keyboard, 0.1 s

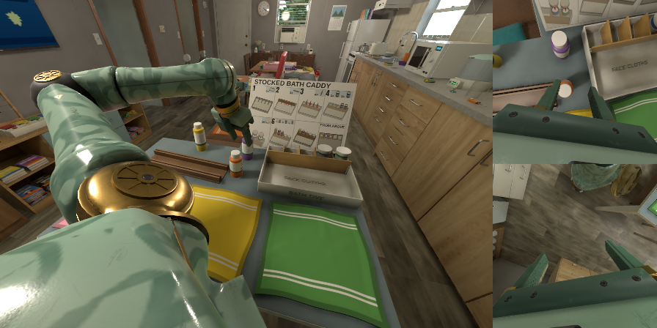R 399 195 -199, 0 100 0, -47 0 88, 110. L -16 282 493, 24 93 29, 78 -1 -63, 53. Base. Head 62 38. Camera 434, 0 61 79, 100 0 0

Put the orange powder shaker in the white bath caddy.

L> a5 f7 s1
